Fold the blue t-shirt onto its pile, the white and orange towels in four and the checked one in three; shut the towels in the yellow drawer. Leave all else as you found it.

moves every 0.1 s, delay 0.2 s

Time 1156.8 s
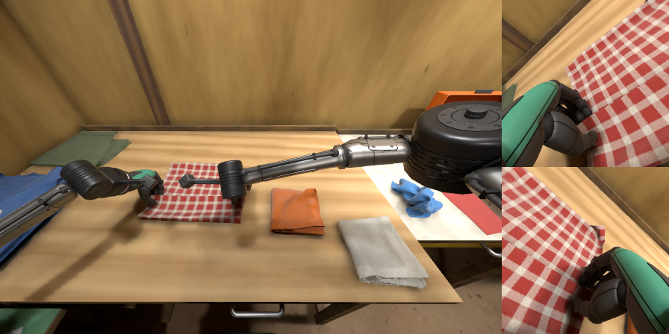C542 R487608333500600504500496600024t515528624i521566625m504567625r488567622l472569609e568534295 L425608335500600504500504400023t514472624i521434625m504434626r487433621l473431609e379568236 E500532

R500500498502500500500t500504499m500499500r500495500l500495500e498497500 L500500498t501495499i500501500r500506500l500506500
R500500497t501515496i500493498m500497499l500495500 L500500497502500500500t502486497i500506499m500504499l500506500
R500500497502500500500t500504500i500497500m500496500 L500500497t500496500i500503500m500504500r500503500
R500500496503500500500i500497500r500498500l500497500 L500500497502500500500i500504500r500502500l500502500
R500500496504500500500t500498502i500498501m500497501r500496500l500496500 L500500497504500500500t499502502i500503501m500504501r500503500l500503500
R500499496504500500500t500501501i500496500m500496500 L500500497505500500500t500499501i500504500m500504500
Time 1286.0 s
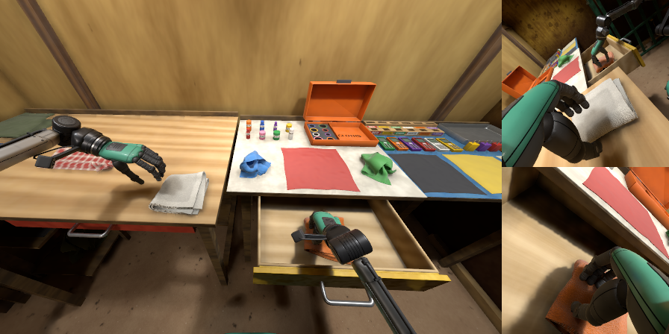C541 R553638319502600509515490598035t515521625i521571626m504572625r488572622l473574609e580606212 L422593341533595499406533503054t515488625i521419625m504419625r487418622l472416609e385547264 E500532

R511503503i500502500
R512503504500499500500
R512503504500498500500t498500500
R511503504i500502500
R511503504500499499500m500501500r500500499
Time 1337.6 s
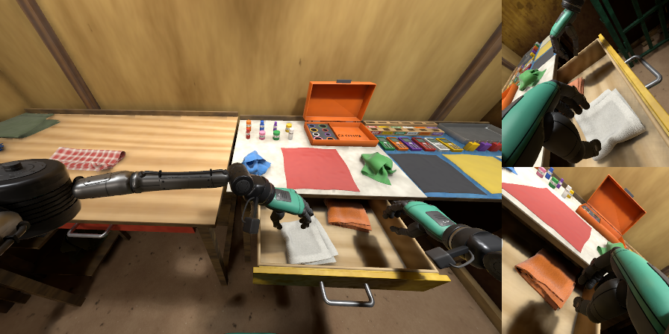C542 R602612314498594535494465593020t515529624i521564626m504564626r488565621l472567609e608577190 L529610311518598500402518497050t514485624i521421625m504420625r487420622l472418609e418552290 E500532

L510510495500500502500
L510510495501500502500
L509509495500500503500
L509510495500500503500
L509511495500500503500
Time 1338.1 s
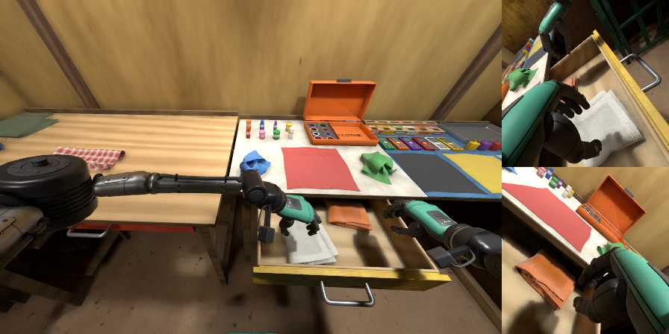C542 R602612314498594535494465593020t515529624i521564626m504564626r488565621l472567609e608577190 L535615309514599500401514497051t515486624i521421625m504420625r487420622l472417609e424552292 E500532

L509511496500500503500
L509510496500500503500
L509510496500500502500
L508511496500500503500
L508512497500499503500
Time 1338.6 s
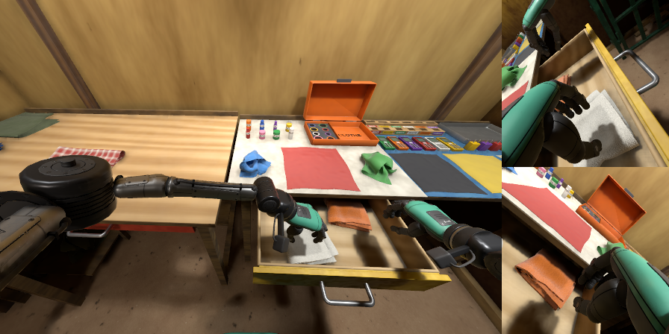C542 R602612314498594535494465593020t515529624i521564626m504564626r488565621l472567609e608577190 L539621306508600500400508497051t515486624i521421625m504420625r487420622l472417609e431554294 E500532

L508511496500500503500
L507511497501500503500
L506512497e511502500
L505513498500500501500e509503499
L504513499
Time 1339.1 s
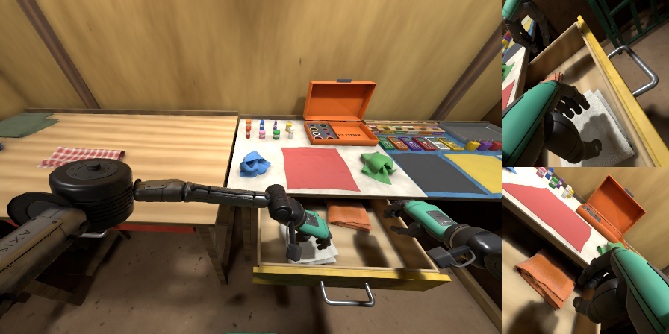C542 R602612314498594535495465593020t515529624i521564626m504564626r488565621l472567609e608577190 L544627304503600500400503497051t515486624i521421625m504420625r487420622l472417609e438556294 E500532

L503513499
L502513499
L501511499
L501508499
L501505500
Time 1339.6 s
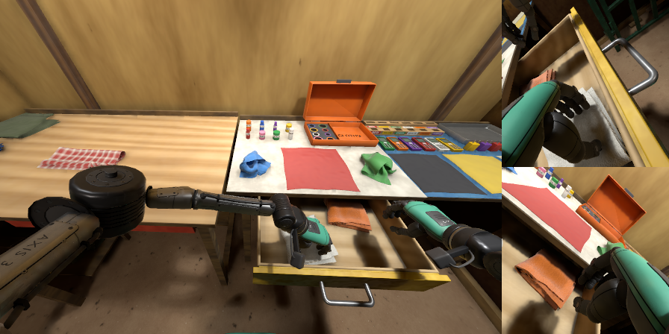C542 R602612314498594535495465593020t515529624i521564626m504564626r488565621l472567609e608577190 L546635304502600500400502497051t515486624i521421625m504420625r487420622l472417609e442559293 E500532

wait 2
Li500499500
hold
Lt499500500
L499500501
L499501502
L499501504
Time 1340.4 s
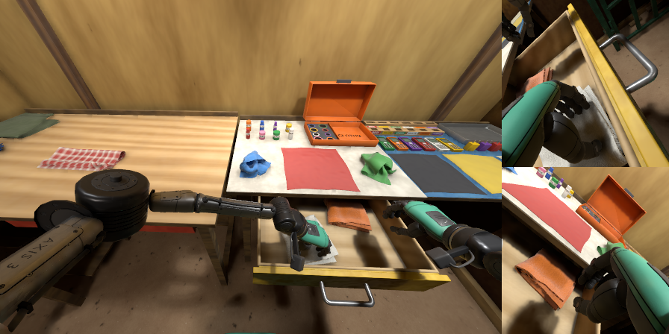C542 R602612314498594535494465593020t515529624i521564626m504564626r488565621l472567609e608577190 L546637304502600500400502497051t515486624i521420625m504420625r487420622l472417609e443561293 E500532

L499500505
L499500507501501500500
L498501508t500501501
L498501507500501500500i499499501
L498500508500502500500
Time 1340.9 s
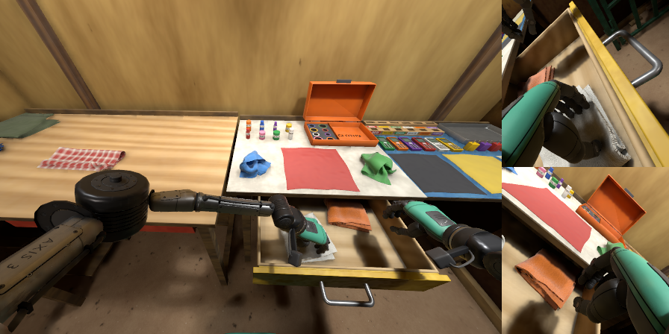C542 R602612314498594535494465593020t515529624i521564626m504564626r488565621l472567609e608577190 L545638307502600501400502498051t515486624i521420625m504420625r487420622l472417609e443561293 E500532

L499500508501502500500
L499500508m500499500
L498500507501501500500i500500499
L498501508t499501499
L498501507500501500500
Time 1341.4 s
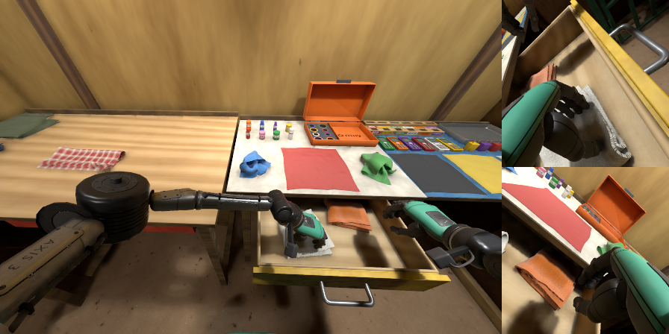C542 R602612314498594535495465593020t515529624i521564626m504564626r488565621l472567609e608577190 L545637311502600501400502500052t515486625i520419626m504420625r487420622l472417609e443562293 E500532

L499500507
L498500508501501500500
L499500508501502500500t499500500i501500500
L498500507
L499500506i501501500e501498501
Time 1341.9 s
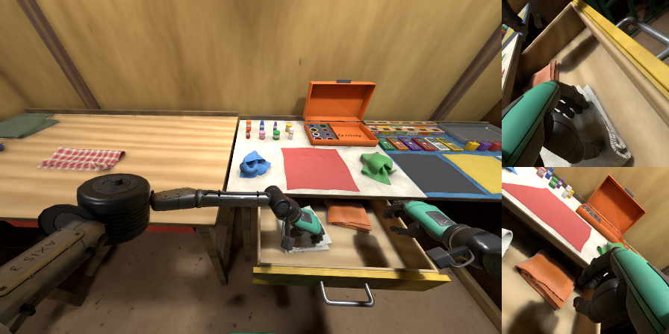C542 R602612314498594535495465593020t515529624i521564626m504564626r488565621l472567609e608577190 L544638315502600502400502502052t515487624i520419625m504420625r487420622l472417609e443563292 E500532

L499500505501501500500
L499500503m501500500
hold
Li499500500
hold
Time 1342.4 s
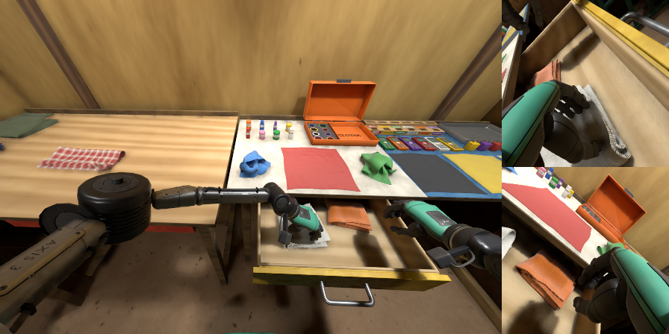C542 R602612314498594535495465593020t515529624i521564626m504564626r488565621l472567609e608577190 L543637317502600503400502504052t515487624i522420625m504420625r487420622l472417609e444562292 E500532

Lm499500500
L500500501t500501500
Li500501501
L500500502
L500501504
L500500506501501500500
L500500507501502500500
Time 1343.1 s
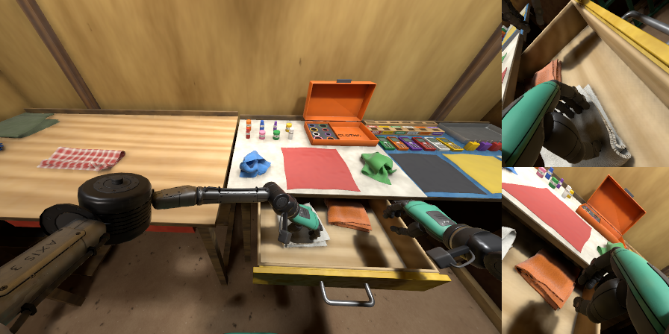C542 R602612314498594535495465593020t515529624i521564626m504564626r488565621l472567609e608577190 L543637318502600503400502504052t515487624i521420626m504420625r487420622l472417609e444562292 E500532

L500500508501502500500t500500501i500500499
L500500508501501500500
L500500508502501500500
L500500507i500499500
L500500508501502499500
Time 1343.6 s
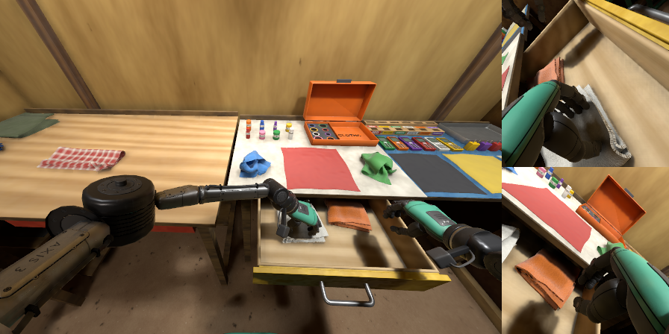C542 R602612314498594535495465593020t515529624i521564626m504564626r488565621l472567609e608577190 L543637322502600505400502507052t515487625i521421625m504420625r487420622l472417609e445563292 E500532

L500501508501502499500t500500499
L500501508501501500500
L500500508502501500500t500500499
L500500508502502500500
L500500508t499500500
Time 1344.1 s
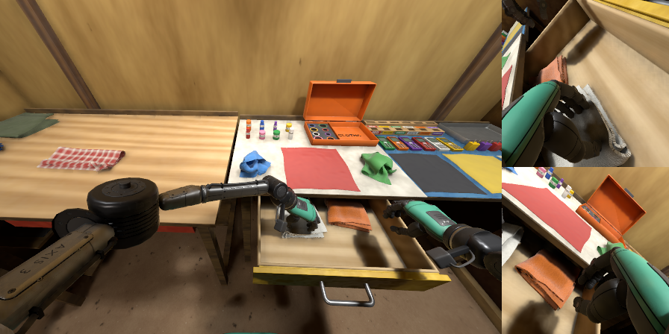C542 R602612314498594535494465593020t515529624i521564626m504564626r488565621l472567609e608577190 L543637326503600507400502509052t516486624i521420625m504420625r487420622l472417609e447564292 E500532

L500500508501501500500
L500500507501501500500
L500500506501501500500
L500500505501501500500
hold
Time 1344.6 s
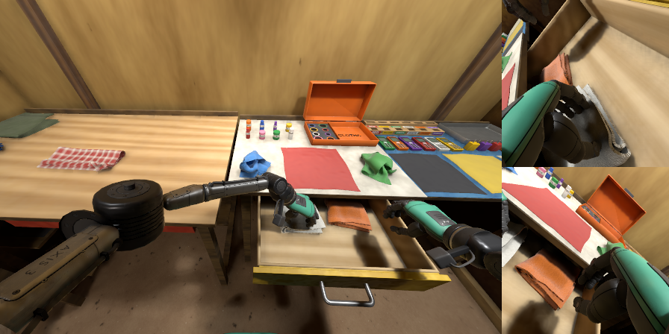C542 R602612314498594535495465593020t515529624i521564626m504564626r488565621l472567609e608577190 L543637330503600509401502512051t515486624i521420625m504420625r487420622l472417609e449565291 E500532

L500500501
hold
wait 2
L500499499501500499500
L499497498502500498500t500499500r500501500l500502500
L498493497502500497500i500501500m500501500r500500499l500501500
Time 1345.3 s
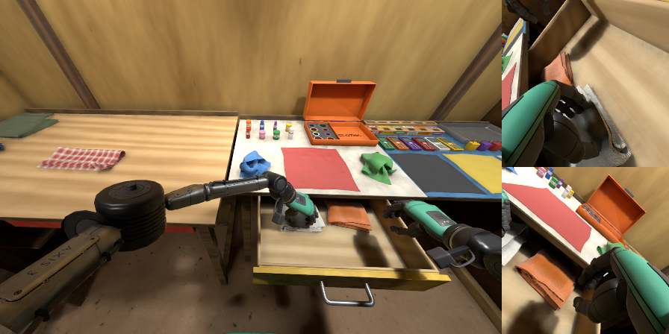C542 R602612314498594535495465593020t515529624i521564626m504564626r488565621l472567609e608577190 L543637331503600509401502513052t515486624i521420625m504420625r487420622l472417609e450565291 E500532

L497490495502499497500e486493503
L497487493501499497500e485491503
L496486493499498497500e485493502
L495487493498498497500r500500501e485495501
L495487493498498497500
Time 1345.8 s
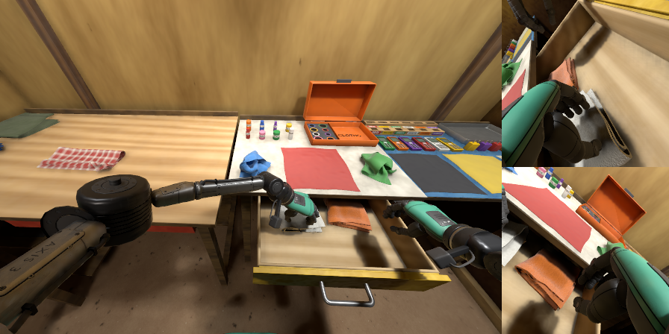C542 R602612314498594535494465593020t515529624i521564626m504564626r488565621l472567609e608577190 L542633328508599513401507512050t515486624i521421625m504421625r487420621l472418609e444563292 E500532

L495487493498498497500
L494486494498499498500
L494486494498499498500
L494486494498499498500
L493486495498499498500
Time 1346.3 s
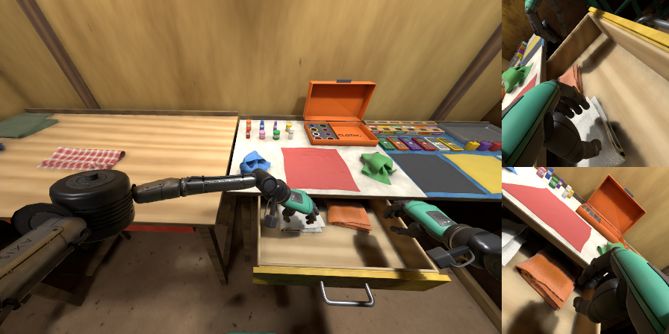C542 R602612314498594535494465593020t515529624i521564626m504564626r488565621l472567609e608577190 L539625325512599510401512508050t515485624i521421625m504421625r487420622l472418609e436560293 E500532

L493486495498500498500
L493486495497500498500
L494486495
L494486495498499499500e490492500
L493486496498499498500e489492499
